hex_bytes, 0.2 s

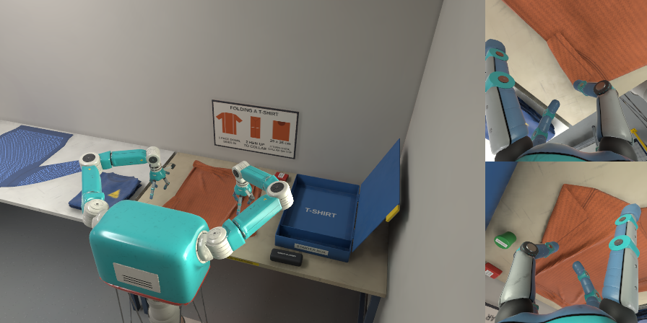R -3 1298 1488, 4 99 11, -95 0 30, 34, tips 0 -24 123, 92 0 112, 0 24 123, -95 0 110. L -441 1296 1606, 3 100 9, 95 0 -32, 34, tips 0 24 123, 96 0 109, 0 -24 123, -96 0 109. Base. Camera 1456, 0 58 82, 100 1 0

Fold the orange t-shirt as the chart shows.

803800821800800800C7F8008408018008008008007B87FE8008008007FD80D820800800800C988007BA8028008008008008517FC800800800800800800
